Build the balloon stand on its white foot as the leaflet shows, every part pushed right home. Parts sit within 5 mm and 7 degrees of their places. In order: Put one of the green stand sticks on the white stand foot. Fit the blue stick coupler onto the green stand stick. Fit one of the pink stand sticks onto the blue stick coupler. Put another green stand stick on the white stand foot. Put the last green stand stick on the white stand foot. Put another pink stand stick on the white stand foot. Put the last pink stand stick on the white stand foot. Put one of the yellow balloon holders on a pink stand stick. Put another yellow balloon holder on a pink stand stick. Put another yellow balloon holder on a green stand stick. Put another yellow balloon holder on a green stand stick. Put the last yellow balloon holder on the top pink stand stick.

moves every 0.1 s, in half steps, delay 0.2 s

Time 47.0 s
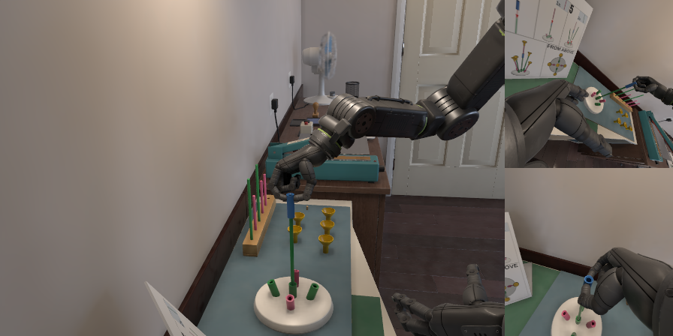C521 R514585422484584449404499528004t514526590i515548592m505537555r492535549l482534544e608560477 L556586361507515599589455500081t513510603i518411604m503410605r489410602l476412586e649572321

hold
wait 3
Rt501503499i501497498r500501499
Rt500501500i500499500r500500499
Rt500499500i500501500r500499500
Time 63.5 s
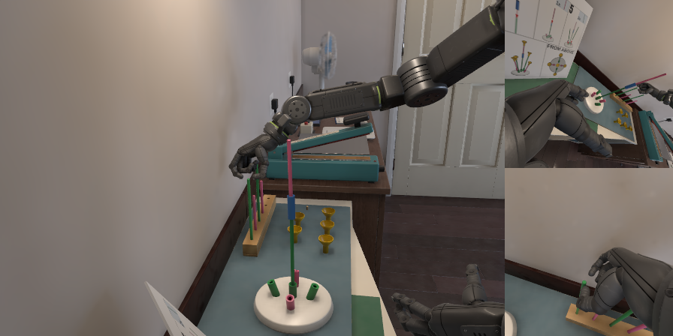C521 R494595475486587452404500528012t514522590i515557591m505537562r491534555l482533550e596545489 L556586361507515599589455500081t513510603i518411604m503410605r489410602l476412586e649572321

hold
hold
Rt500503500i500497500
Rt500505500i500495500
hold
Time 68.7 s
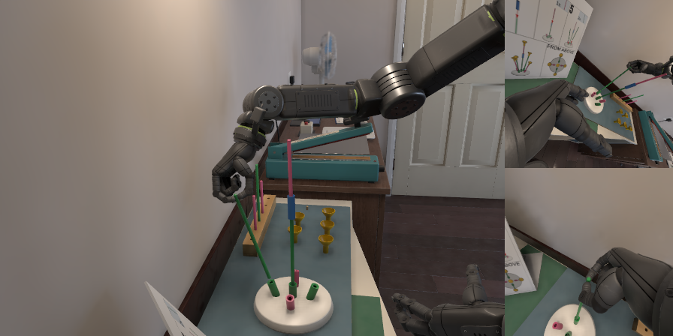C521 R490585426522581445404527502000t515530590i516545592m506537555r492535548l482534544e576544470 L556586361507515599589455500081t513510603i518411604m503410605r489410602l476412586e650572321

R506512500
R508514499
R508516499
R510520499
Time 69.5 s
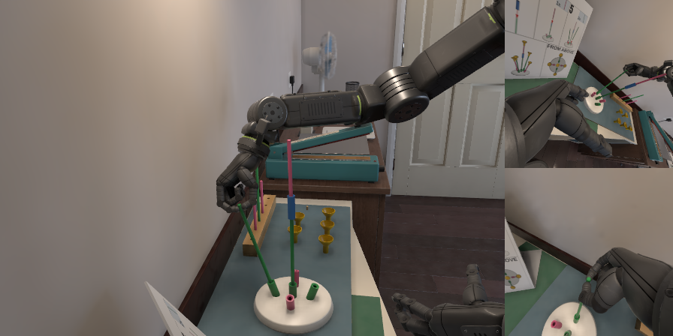C521 R492591426521581445404527502000t515530590i516545592m506537555r492535548l482534544e578547469 L556586361507515599589455500081t513510603i518411604m503410605r489410602l476412586e650572321

hold
hold
R502500498
hold
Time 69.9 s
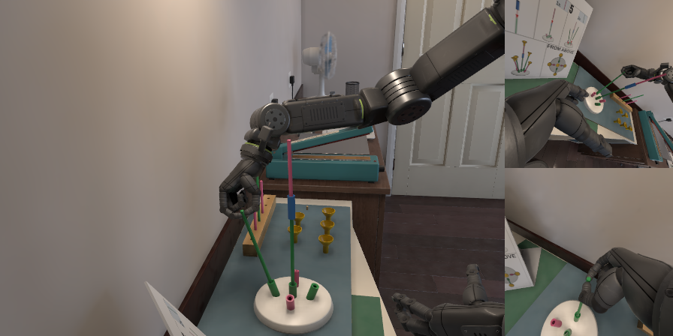C521 R493593426521581445404527502000t515530590i516545592m506537555r492535548l482534544e579548469 L556586361507515599589455500081t513510603i518411604m503410605r489410602l476412586e650572321

Rt500503499
Rt500501500i500499500
R504500500t500499500i500501500
Rt500498500i500502500
Rt500498500i500502500
Rt500497500i500503500
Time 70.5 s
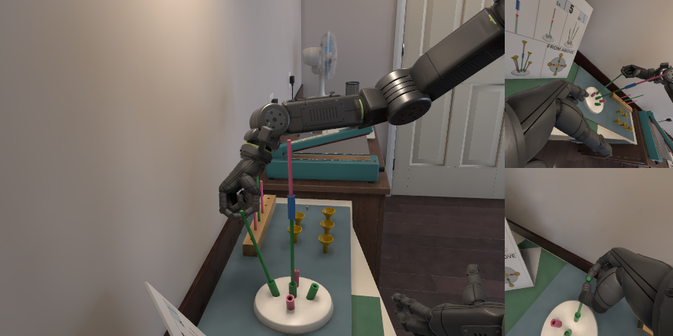C521 R493594425521581445404527502000t515529590i516546592m506537555r492535548l482534544e579548469 L556586361507515599589455500081t513510603i518411604m503410605r489410602l476412586e650572321

Rt500494500i499507500m500500501r500500501l500500501
Rt500494501i499509500m500499504r500499504l500499503
Rt500496500m500500505
Ri499504500m500500505r500500503l500500503
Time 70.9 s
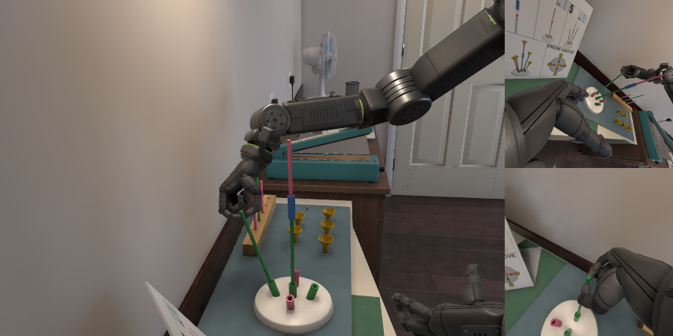C521 R493594425521581445404527502005t515526590i516550592m506537555r492535549l482534544e579548469 L556586361507515599589455500081t513510603i518411604m503410605r489410602l476412586e650572321

R500494502m500500504r500500503l500500502
R497478510r500500502
R492460523l500500501
R493446537500502502500r500500501l500500501
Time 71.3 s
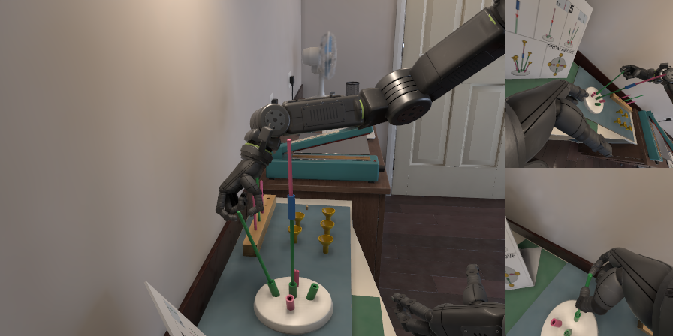C521 R493593426521581445404527502012t515522590i514557592m506536561r492534553l482533548e579547469 L556586361507515599589455500081t513510603i518411604m503410605r489410602l476412586e650572321

R496442552502506504500
R506442576504514506500e521476558
R514446599505520510500
R521454615505522512500l501500501
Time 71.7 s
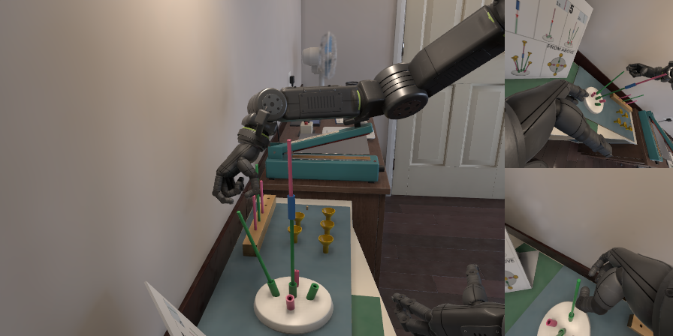C521 R491586432520581445403526503012t515522590i514557592m506536562r492534555l482533549e579545473 L556586361507515599589455500081t513510603i518411604m503410605r489410602l476412586e650572321

R524462620505524512500
R524474622505524512500
R522484623505526512500
R522498623507526511500
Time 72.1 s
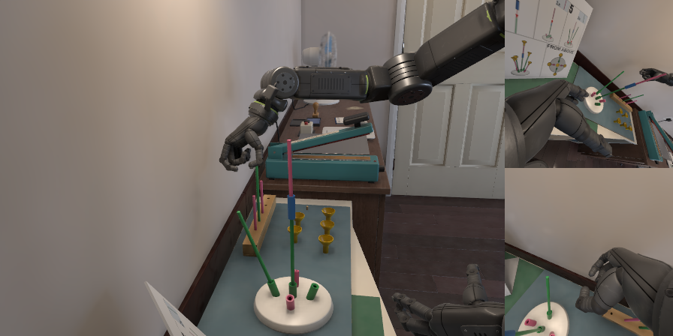C521 R494577451507584446403519517012t515522590i514557592m506536562r492534555l482533550e587541487 L556586361507515599589455500081t513510603i518411604m503410605r489410602l476412586e650573321

R522510623507526513500
R524522620507526513500
R524532616507526511500
R521540609507524511500
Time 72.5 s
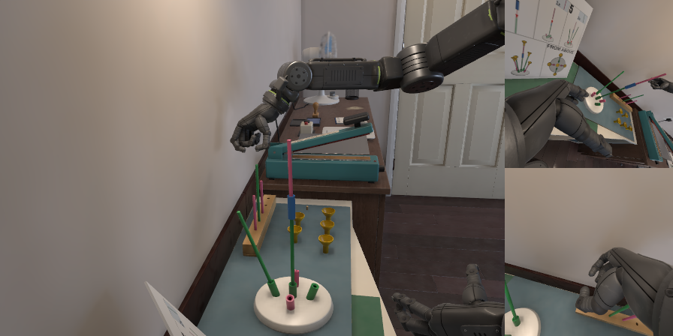C521 R497576474492586449406511534012t515522590i514557592m506536562r492534555l482533550e598537496 L556586361507515599589455500081t513510603i518411604m503410605r489410602l476412586e649573321

R518544599507520509500
R514540577505516508500
R512530553504512506500
R508518527
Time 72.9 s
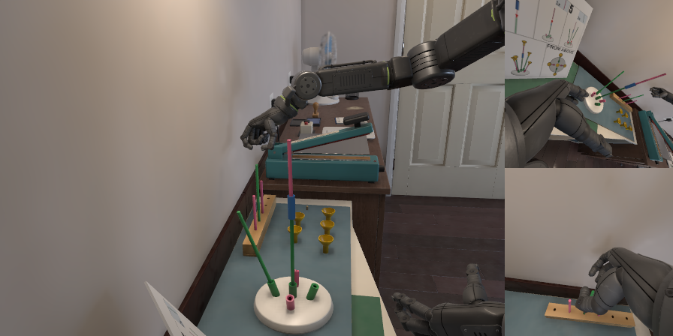C521 R500583495478586455412503547012t515522590i514557592m506536562r492534555l482533550e605536500 L556586361507515599589455500081t513510603i518411604m503410605r489410602l476412586e649573321

R505506510502504502500
hold
hold
hold
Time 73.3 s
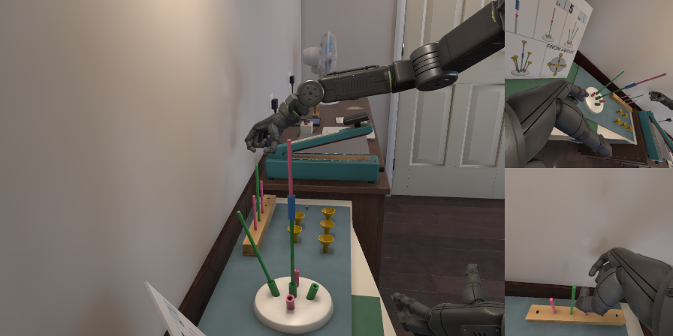C521 R501587502474587457414500552012t515522590i514557592m506536562r492534555l482533550e606537500 L556586361507515599589455500081t513510603i518411604m503410605r489410602l476412586e649573321

hold
R497514490
R493528483
R492536477
R492534479
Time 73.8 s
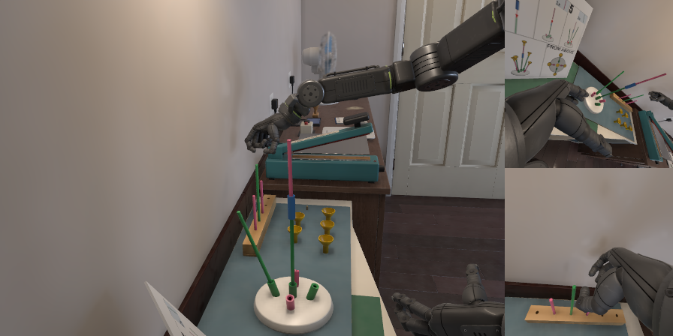C521 R501588502474587458415500552012t515522590i514557592m506536562r492534555l482533550e606538499 L556586361507515599589455500081t513510603i518411604m503410605r489410602l476412586e649573321

R495530482
R495522486
R497514490
R500504494500500500500
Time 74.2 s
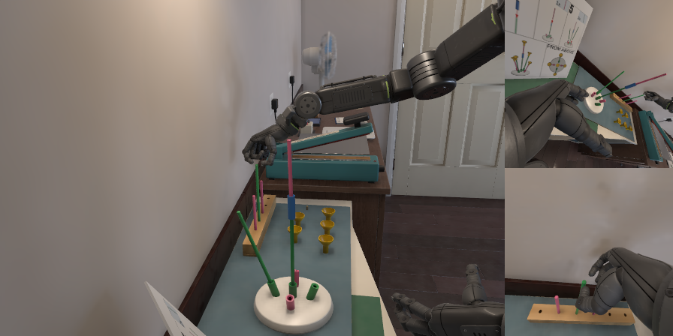C521 R499595499474587458415500552012t515522590i514557592m506536562r492534555l482533550e604542495 L556586361507515599589455500081t513510603i518411604m503410605r489410602l476412586e649573321

hold
hold
hold
Rt500502501i501497500
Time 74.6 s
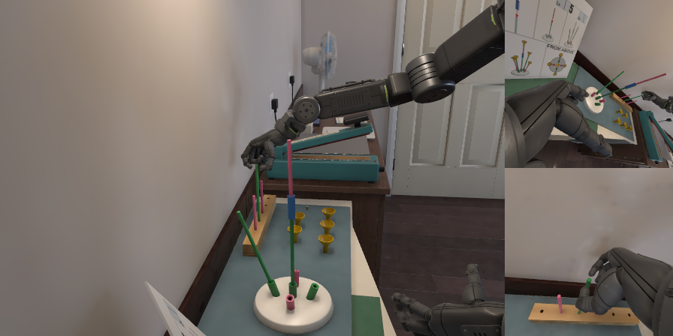C521 R498597497474587457415500552012t515522590i514557592m506536562r492534555l482533550e603543494 L556586361507515599589455500081t513510603i518411604m503410605r489410602l476412586e649573321

R504498500t500504501i501495500
R504498502t500504500
Rt500504500i500495500
Ri500495500
Ri501495500
Rt500502500i501495500
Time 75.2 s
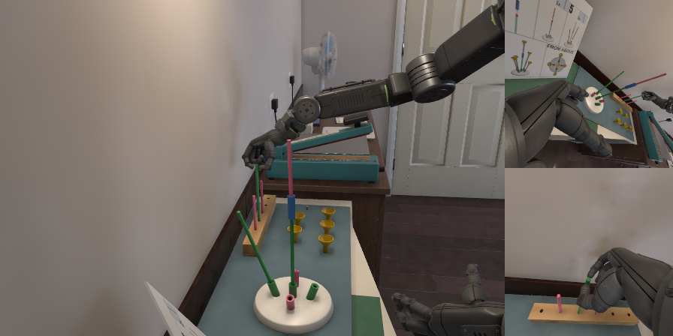C521 R498597498474587457415500552006t515526591i515552592m506536562r492534555l482533550e603543494 L556586361507515599589455500081t513510603i518411604m503410605r489410602l476412586e649573321

Rt500502500i501495500
Rt500504500i500495500
R502498498t500500499i500499500
Rt500502498i500498498l500500499
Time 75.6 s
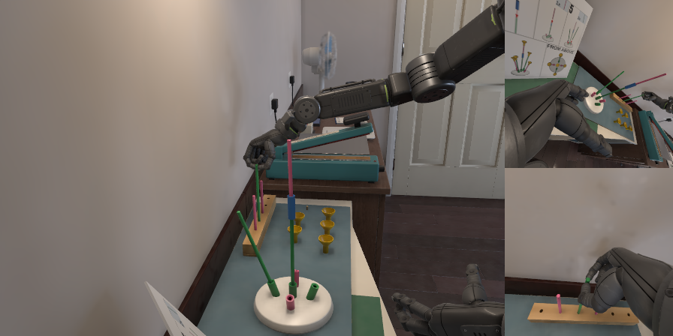C521 R498597498474587457415500552001t515528591i516546592m506536562r492534555l482533550e603543494 L556586361507515599589455500081t513510603i518411604m503410605r489410602l476412586e649573321

Rt500504497i501496497m500500497r500500497l500500498
hold
Rt501505498i501496498l500500498
Rm500500497r500500498l500500498
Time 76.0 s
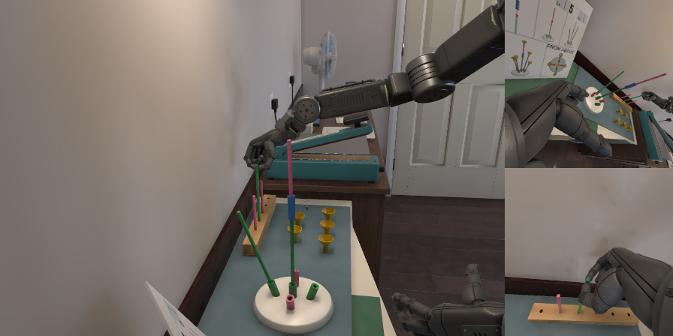C521 R498597498474587457415500552000t515528590i516545592m506536561r492534554l482533549e603543494 L556586361507515599589455500081t513510603i518411604m503410605r489410602l476412586e649573321

Rr500500498
Rt500503500i500497499m500500497r500500498l500500498
Rt500502500m500501498r500501498l500501498
Rm500501500r500501499l500501499
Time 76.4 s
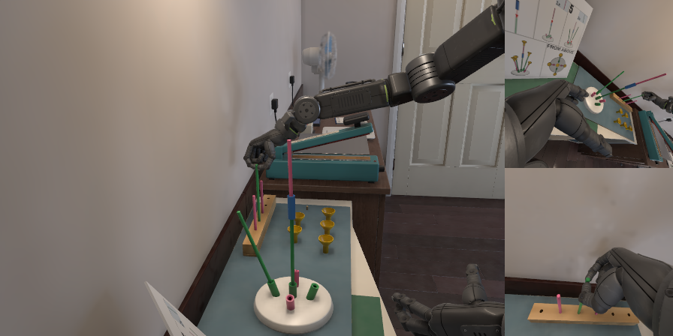C521 R498597498474587457415500552000t515529590i516544592m506536557r492534551l482533547e603543494 L556586361507515599589455500081t513510603i518411604m503410605r489410602l476412586e649573321

hold
Rr500500501l500500501
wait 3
R502496498
R502484498
R502470498
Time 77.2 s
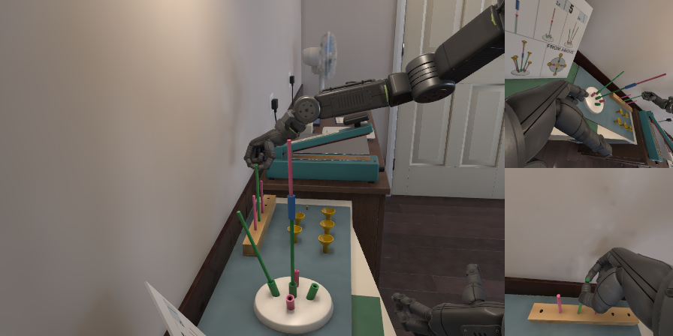C521 R498597498474587457415500552000t514529591i516544592m506537557r492535551l482534546e603543494 L556586361507515599589455500081t513510603i518411604m503410605r489410602l476412586e649573321

R504458498
R504454500
R504458498
R502464498
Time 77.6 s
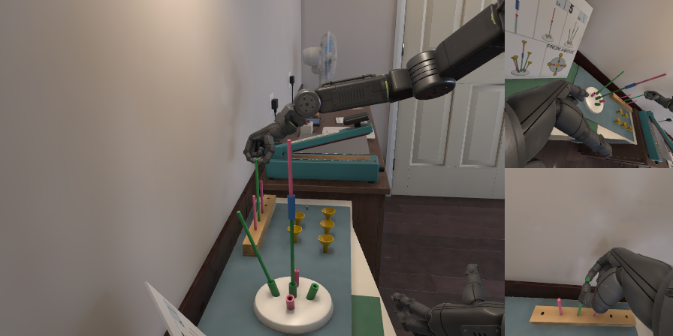C521 R498592498474587458415500552000t514529591i516544592m506537557r492535551l482534546e603541496 L556586361507515599589455500081t513510603i518411604m503410605r489410602l476412586e649573321

R502476498
hold
hold
hold
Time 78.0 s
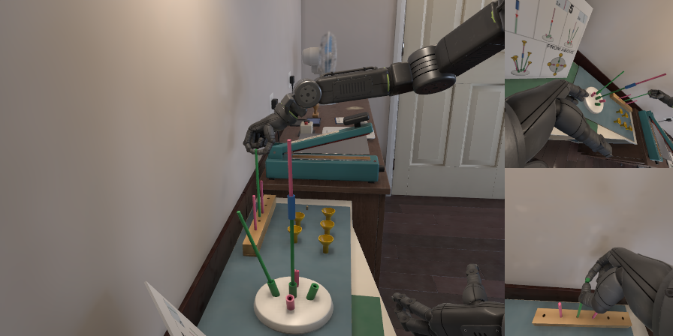C521 R498586498474587458415500552000t514529591i516544592m506537557r492535551l482534546e604539498 L556586361507515599589455500081t513510603i518411604m503410605r489410602l476412586e649573321

R512498481502494502500
R525498460506486501500
R539498437510478503500e532490517
R548494420512472505500
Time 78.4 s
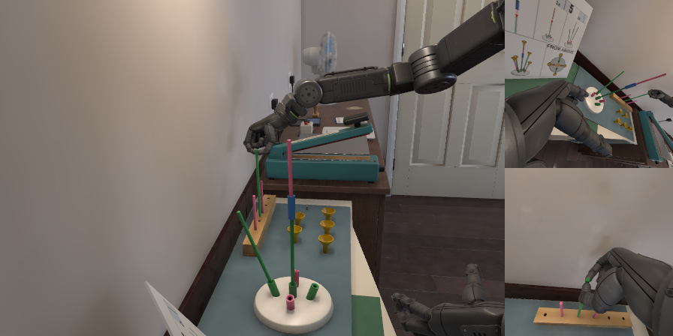C521 R499586496474587458414499550000t514529591i516544592m506537557r492535551l482534546e605539498 L556586361507515599589455500081t513510603i518411604m503410605r489410602l476412586e649573321

R555488407512468505500
R558480399512464505500t501504498i501497498
R558476395512462505500t501505498i501496498l500500499
R558472395510462505500i501495497m500500499r499500499
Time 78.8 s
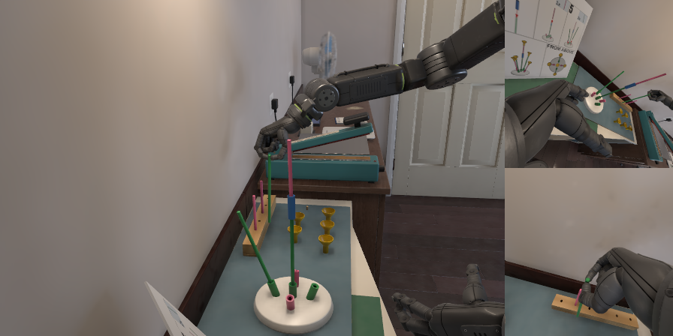C521 R508585482479590461407493535000t514529591i516544592m506537557r492535551l482534546e612537501 L556586361507515599589455500081t513510603i518411604m503410605r489410602l476412586e649573321

R558470395508462503500m500500498r499501498l500500498
R556468395508462503500
R556468395506460505500
R554470395506460505500
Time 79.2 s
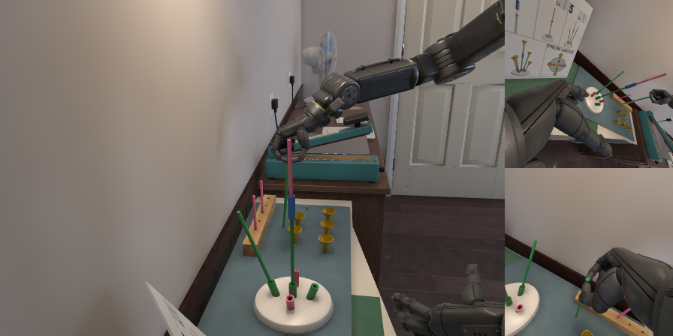C521 R519580461485592464401488509000t515529590i516544592m506537555r491536549l482534544e617534504 L556586361507515599589455500081t513510603i518411604m503410605r489410602l476412586e649573321

R553474393504460506500
R553480393502458506500
R553488393501458508500
R552498395501458508500
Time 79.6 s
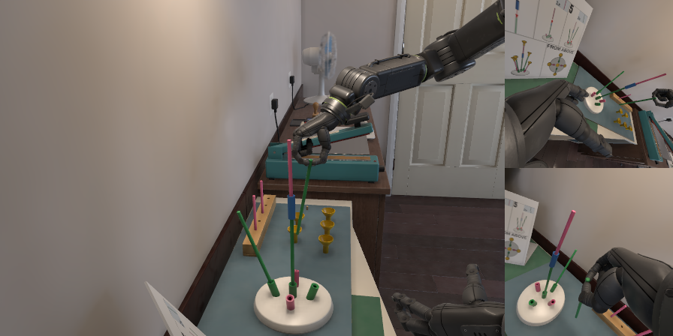C521 R527576444490593465402485487000t515529591i516544592m506537555r491536549l482534544e617533505 L556586361507515599589455500081t513510603i518411604m503410605r489410602l476412586e649573321

R550512396499460508500
R546522402499462508500
R537530417497468508500
R525532438497476506500
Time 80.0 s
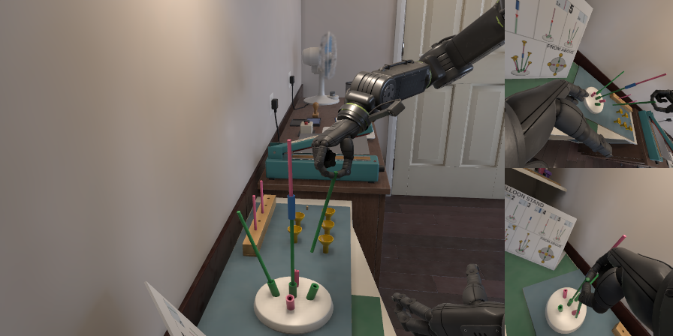C521 R536577426494593463409480463000t515529591i516544592m506537555r491536549l482534544e614536502 L556586361507515599589455500081t513510603i518411604m503410605r489410602l476412586e649573321

R511534465496486504500
R501530486
R500520496
Rt501503499i501497498
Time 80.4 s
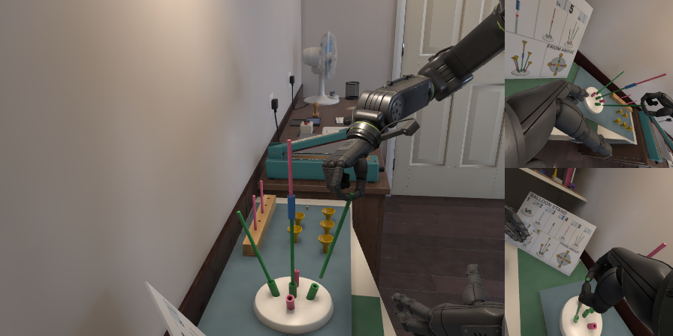C521 R539583416496592461416476452000t515529591i516544592m506537555r491536549l482534544e613542498 L556586361507515599589455500081t513510603i518411604m503410605r489410602l476412586e649573321

R502502498m500500501r500499501l501500501
Rm500500502
Rr500499502l501500502
R502498500502500500500
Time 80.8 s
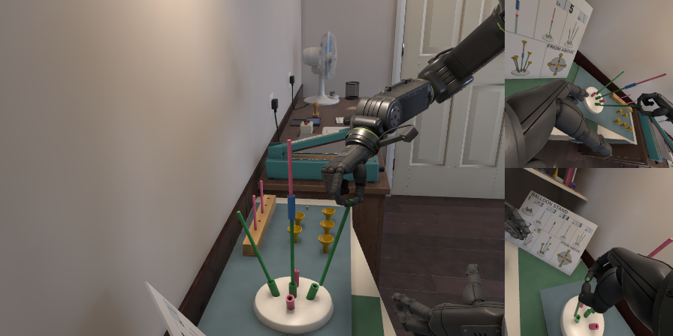C521 R539585415496592461416476451000t515529591i517544592m506537555r491535549l482534544e613543497 L556586361507515599589455500081t513510603i518411604m503410605r489410602l476412586e649573321

R502498500504500502500
R502498500504500506500
R502498500504502506500
R502498500504502506500
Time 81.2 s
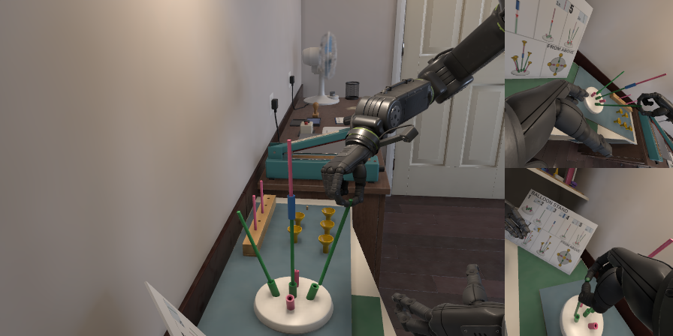C521 R539585416496593462416476451000t515529591i517544592m506537557r491535551l482534546e612543497 L556586361507515599589455500081t513510603i518411604m503410605r489410602l476412586e649573321

hold
R502500500
hold
hold
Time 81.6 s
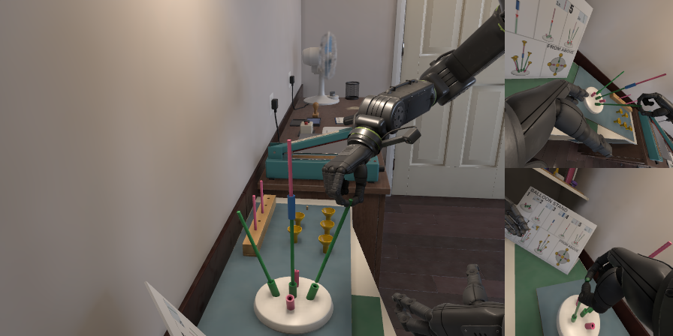C521 R539585416493593464416475451000t515529591i517544592m506537557r491535551l482534546e613544496 L556586361507515599589455500081t513510603i518411604m503410605r489410602l476412586e649573321

hold
R502504500
R500508500502500500500
R498512500
R498512500
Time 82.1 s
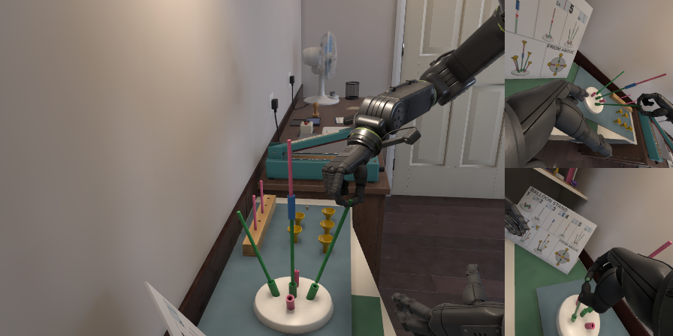C521 R539585416493593464416475451000t515529591i517544592m506537557r491535551l482534546e614544496 L556586361507515599589455500081t513510603i518411604m503410605r489410602l476412586e649573321

R498514500
R496518500
R496520500
R494520500
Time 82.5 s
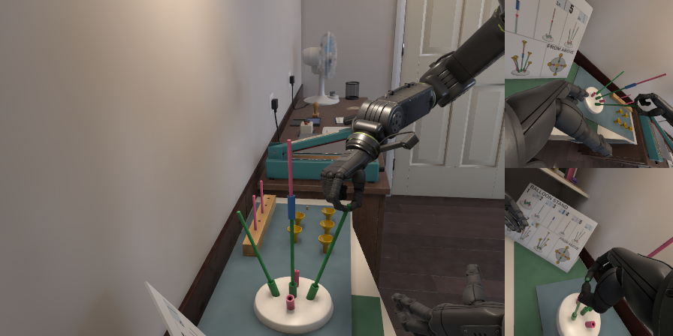C521 R538588416493593465416475451000t515529591i517544592m506537557r491535551l482534546e613546495 L556586361507515599589455500081t513510603i518411604m503410605r489410602l476412586e649573321

R494522500
R496520500
R498514500
hold
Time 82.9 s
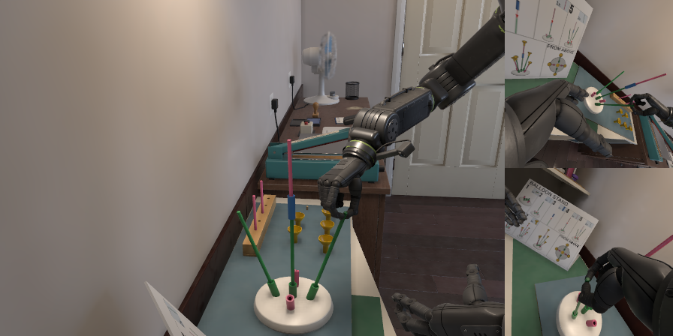C521 R537592416493593465416475451000t515529591i517544592m506537557r491535551l482534546e613547494 L556586361507515599589455500081t513510603i518411604m503410605r489410602l476412586e649573321

hold
hold
hold
Rt500502499i500498499
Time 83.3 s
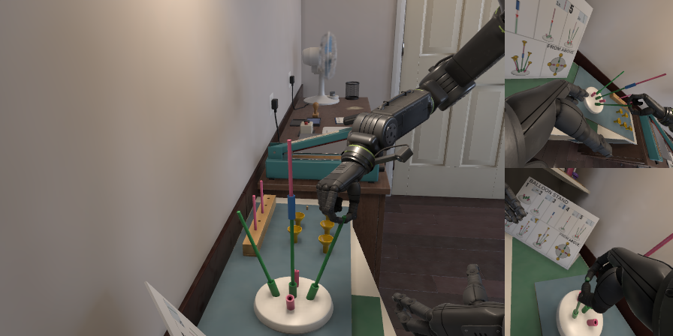C521 R536593416493593465416475451000t515529590i517544592m506537557r491535551l482534546e612547494 L556586361507515599589455500081t513510603i518411604m503410605r489410602l476412586e649573321

Rt499500500i500500501
Rt500499500i500501500
Rt500498500i500502500
Rt500497500i500503499
Rt500497500i500503500
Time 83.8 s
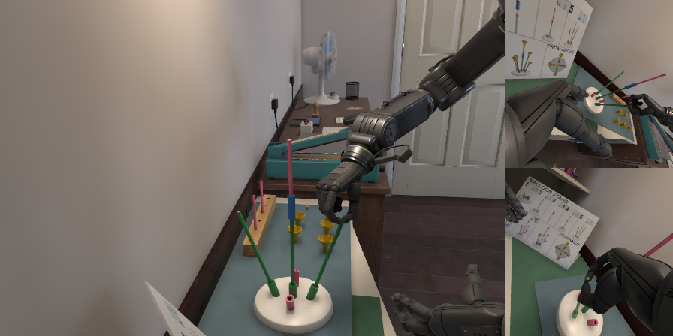C521 R536593416493593465416475451001t515528591i517545592m506537557r491535551l482534546e612547494 L556586361507515599589455500081t513510603i518411604m503410605r489410602l476412586e649573321

Rt500492501i499510500m500500502r500500502l500500501
Rt499495500i498509500m500499504
Rt499498500l500500501
Rm499500503r500500502l500500501
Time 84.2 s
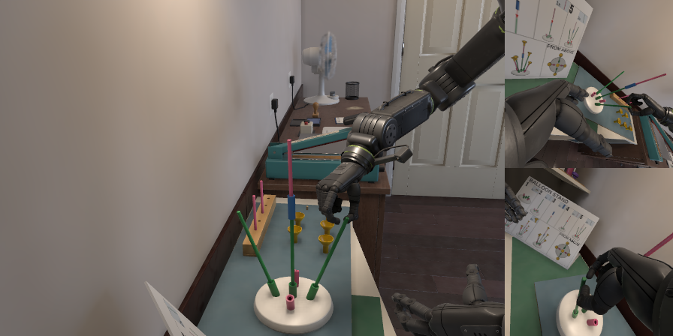C521 R536593416493593465416475451010t515522591i516552592m506537558r491535552l482534547e612547494 L556586361507515599589455500081t513510603i518411604m503410605r489410602l476412586e649573321

R502486502m499500502l500500501
R505466508l500500501
R504450520500502498500m500500501r500500501l500500501
R499444532500506498500
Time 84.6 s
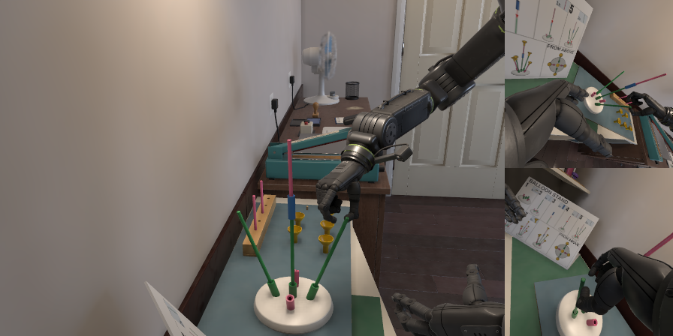C521 R536592417493593465416475451012t514522591i515556592m505537561r491535554l482534548e612547494 L556586361507515599589455500081t513510603i518411604m503410605r489410602l476412586e649573321

R484450553498516496500
R464462575497528492500r500499501
R450474594497536490500
R442484603497540488500l500499501
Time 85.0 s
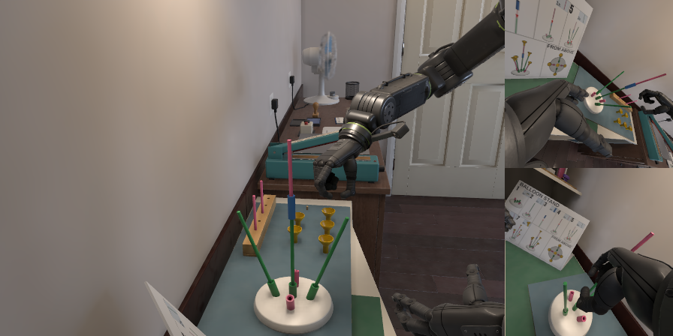C521 R535583424492593465413477457012t514522591i515557592m505537562r491535555l482534549e613540499 L556586361507515599589455500081t513510603i518411604m503410605r489410602l476412586e649573321

R439494607497540488500
R439504607499542488500
R439514607499542490500l501500501
R440522605499542490500
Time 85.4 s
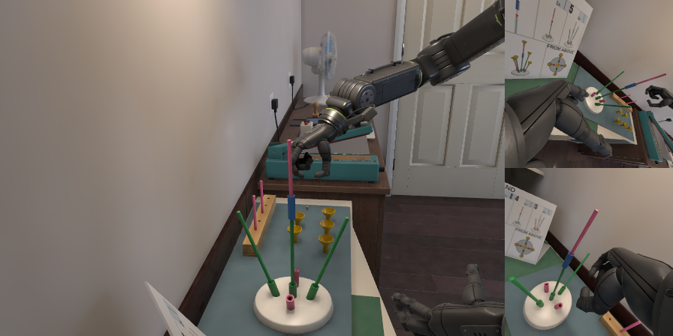C521 R522581445491593465403484483012t514522591i515557592m505537562r491534555l481533550e613534503 L556586361507515599589455500081t513510603i518411604m503410605r489410602l476412586e649573321

R442532605499542490500
R444540603499540490500
R446548599499540490500
R446556597499538490500
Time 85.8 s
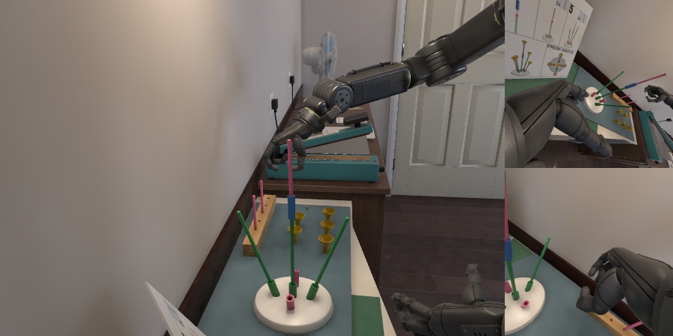C521 R513585463489593466401490505012t514522591i515557592m505537562r491534556l482533550e611535502 L556586361507515599589455500081t513510603i518411604m503410605r489410602l476412586e649573321

R449560590499538490500
R453562584501534492500
R461554567501528494500
R472544550502522496500
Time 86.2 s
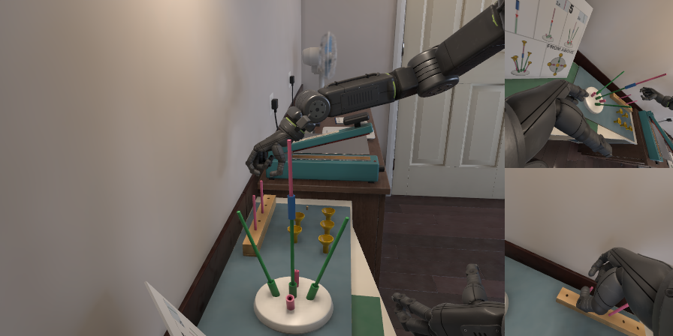C521 R503595480487594467404497528012t514522591i515557592m505537562r491534556l482533550e605540497 L556586361507515599589455500081t513510603i518411604m503410605r489410602l476412586e649573321

R484528529502514498500
R493514513
R500504502
hold
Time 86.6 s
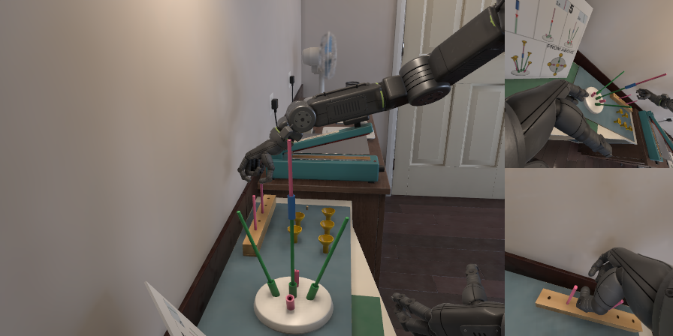C521 R498603489486594468408500540012t514522591i515557592m505537562r491534556l482533550e599544492 L556586361507515599589455500081t513510603i518411604m503410605r489410602l476412586e649573321

hold
R499516492
R497532486
R497540484
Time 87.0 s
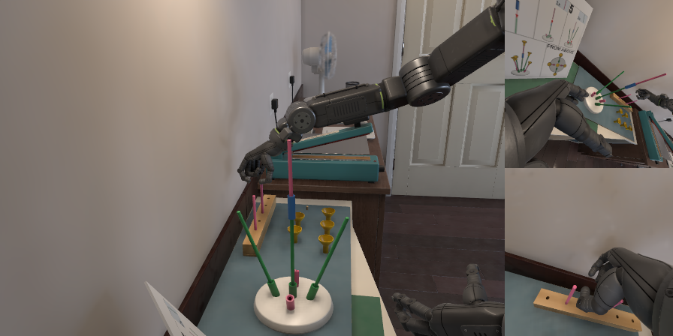C521 R497603489486594469408500540012t514522591i515557592m505537562r491534556l482533550e598544491 L556586361507515599589455500081t513510603i518411604m503410605r489410602l476412586e649573321

R497536484
R497530486
R499526488
hold
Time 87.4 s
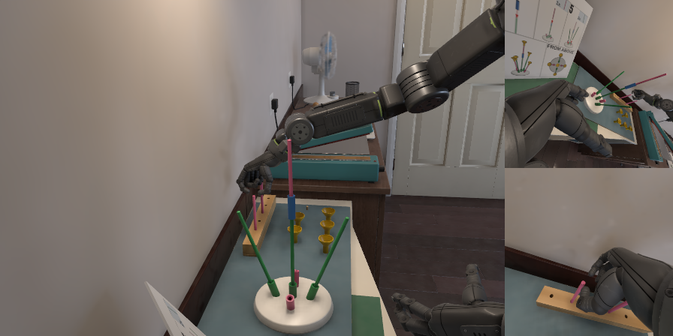C521 R496610487486594469408500540012t514522591i515557592m505537562r491534556l482533550e596547487 L556586361507515599589455500081t513510603i518411604m503410605r489410602l476412586e649573321

R502506496
hold
hold
hold
